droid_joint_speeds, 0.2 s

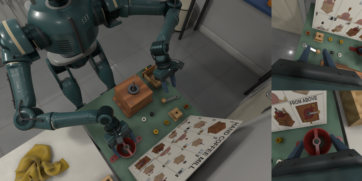R joints 65 22 -73 86 -143 73 56, 607 -59 42, 58 8 -81, 13 -99 0, 88. L joints 86 61 -84 118 -121 77 63, 514 263 144, 56 4 -83, 7 -100 0, 42. Torso joints 338. Base. Camera 731 -138 849, -37 31 -87, 58 81 4

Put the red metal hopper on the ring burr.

[0.00, 0.00, 0.00, 0.01, 0.00, 0.00, 0.01, 0.29, 0.00, 0.00, 0.00, 0.00, 0.00, 0.00, 0.00, 0.62, 0.000, 0.000, 0.000, 0.00]
